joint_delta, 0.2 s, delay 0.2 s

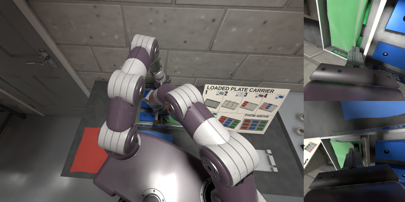R joints -58 46 33 70 -26 46 54, 334 112 67, 16 -35 -92, -38 84 -38, 5. L joints 11 47 26 82 51 29 -34, 513 194 65, 16 -36 -92, -38 84 -39, 3. Torso joints 779. Base. Camera 2 34 819, 44 24 -86, 48 -88 0

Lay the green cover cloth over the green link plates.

R499498498500502504498510 L501497498503496503504512 B500500500
